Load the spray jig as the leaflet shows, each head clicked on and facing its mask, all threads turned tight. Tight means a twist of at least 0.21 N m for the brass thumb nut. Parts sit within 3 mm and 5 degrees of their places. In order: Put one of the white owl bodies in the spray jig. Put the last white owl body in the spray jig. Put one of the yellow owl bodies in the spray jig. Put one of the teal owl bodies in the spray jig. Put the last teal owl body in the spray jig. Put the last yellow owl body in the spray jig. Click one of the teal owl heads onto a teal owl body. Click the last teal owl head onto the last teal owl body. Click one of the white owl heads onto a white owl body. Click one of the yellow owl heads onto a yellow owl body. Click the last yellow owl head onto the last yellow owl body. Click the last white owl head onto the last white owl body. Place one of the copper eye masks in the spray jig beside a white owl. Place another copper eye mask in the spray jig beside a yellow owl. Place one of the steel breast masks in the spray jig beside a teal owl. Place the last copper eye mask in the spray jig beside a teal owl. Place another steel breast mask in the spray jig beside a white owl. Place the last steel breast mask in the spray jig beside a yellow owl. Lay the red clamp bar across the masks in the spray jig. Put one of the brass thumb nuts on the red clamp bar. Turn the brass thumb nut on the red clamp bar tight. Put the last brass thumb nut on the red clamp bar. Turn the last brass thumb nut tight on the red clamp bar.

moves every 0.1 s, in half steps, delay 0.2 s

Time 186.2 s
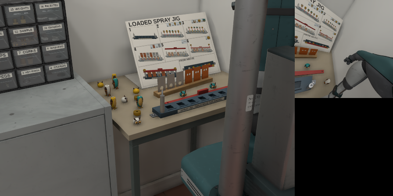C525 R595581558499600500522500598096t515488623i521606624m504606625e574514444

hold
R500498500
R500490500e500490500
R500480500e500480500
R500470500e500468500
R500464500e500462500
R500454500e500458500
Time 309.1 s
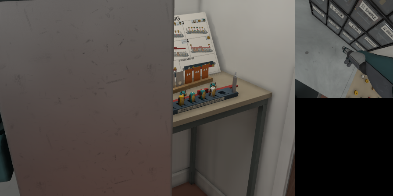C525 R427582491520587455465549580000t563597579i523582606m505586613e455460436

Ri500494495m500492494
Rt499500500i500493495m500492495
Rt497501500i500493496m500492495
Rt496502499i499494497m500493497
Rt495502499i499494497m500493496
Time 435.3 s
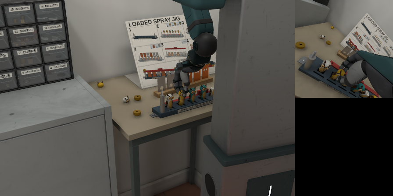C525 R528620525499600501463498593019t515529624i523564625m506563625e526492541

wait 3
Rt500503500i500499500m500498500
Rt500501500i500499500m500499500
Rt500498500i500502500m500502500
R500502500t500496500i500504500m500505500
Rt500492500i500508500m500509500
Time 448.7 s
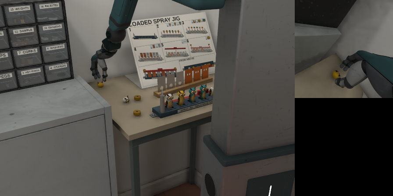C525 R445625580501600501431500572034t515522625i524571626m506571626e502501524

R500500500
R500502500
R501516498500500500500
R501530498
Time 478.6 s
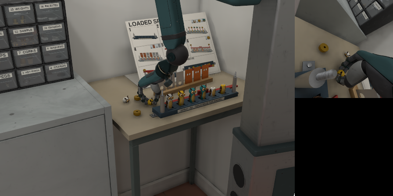C525 R499633534508598520407500537018t515529624i524561625m506562624e513493523

hold
hold
hold
R503484499
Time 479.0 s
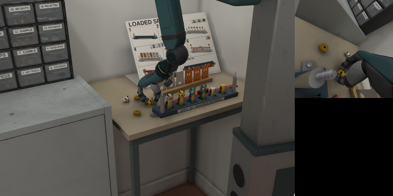C525 R499633534508598520407500537018t515528624i523561625m506562624e513493523

R510470502500502500500
R532468508502506501500t500517496m500493498
R560472513503512499500
R588472519503518499500
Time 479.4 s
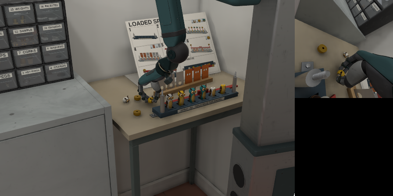C525 R500630534508598520407500537018t515528624i523561625m506562624e513490524

R605468525503522497500
R613466526503526497500
R615466527503528497500
R614466529503530497500
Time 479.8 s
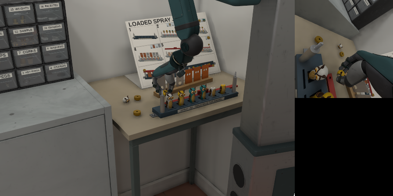C525 R518622538511597521413500550018t515529624i524561625m506562625e524485536

R614466529503532497500
R617474528503534497500
R619484529502536495500
R616502530502536495500
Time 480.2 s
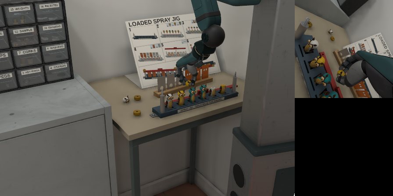C525 R541615543517597520426499568018t515529624i524561625m506562625e542482548

R610518527502534495500
R591524521502528496500
R565520516502520496500
R535510509501510498500
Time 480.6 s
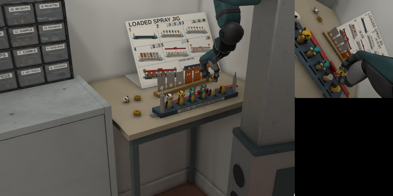C525 R564616548524596516445500584017t515529624i524561625m506562625e564485555

hold
hold
hold
hold
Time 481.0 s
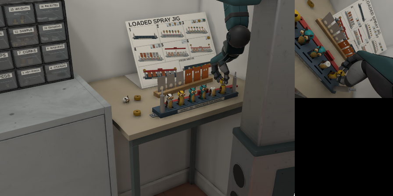C525 R570618550526595514451500587017t515529624i524561625m506562625e569486556

hold
R503502499500500500500
hold
hold
hold
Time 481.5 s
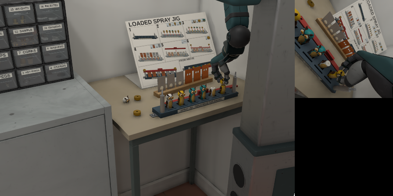C525 R571618549526595514451500587017t515529624i524561625m506562625e569487556

R498502499503504503500
R498506499506508507500
R500510500504506506500
R501512498
hold
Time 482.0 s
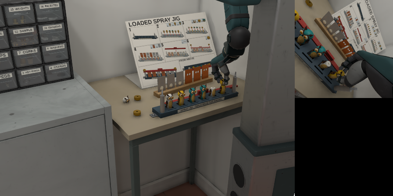C525 R570619549524596516454497589017t515529624i524561625m506562625e569489556

hold
hold
R500498500t500508498i499495499m500496498
R500494500t501500500i500499500m500499500
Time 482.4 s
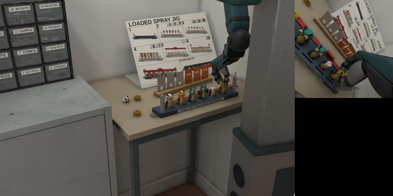C525 R570620549524596516454497589017t514529624i523561625m506562625e569490556

R500494500500500500500t500498500i500502500m500502500
Rt500496500i500504500m500504500
Rt500493500i500510500m500510500
Ri500510500
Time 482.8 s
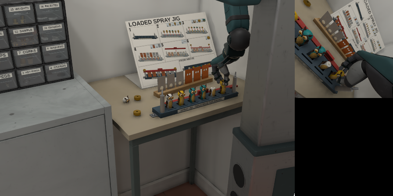C525 R570619549524596516454497589021t515526625i524562626m506563625e569489556

Rt501497500i500507500m500505500
hold
R500498500t500502500i500499500m500499500
R500480500t500502500
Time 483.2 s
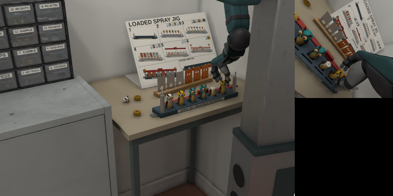C525 R570619549524596516454497589036t515521625i524572626m506572625e569489556

R496464500
R475466498499494502500
R450480495498486504500
R420494493498478505500
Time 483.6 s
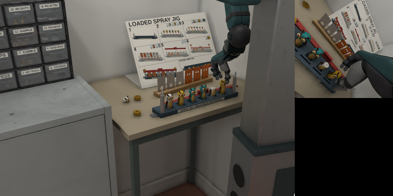C525 R569614549523596516454497589033t515523625i524571626m506571625e567484556

R397502491497474507500
R385504488494472508500
R380504488494472508500
R380504488493474506500
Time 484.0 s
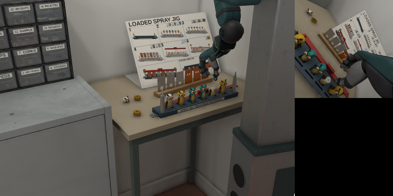C525 R555613548518597517443496582033t515523625i524571626m506571625e554482553

R379504488493474506500
R379504488493478506500
R377504487492480508500
R378506485491482505500
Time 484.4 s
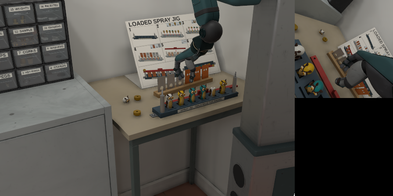C525 R531614546511598515428497569033t515523625i524571626m506571625e534478543

R379508486491484505500
R381516487491486505500
R383524487493488506500
R387532487494490504500
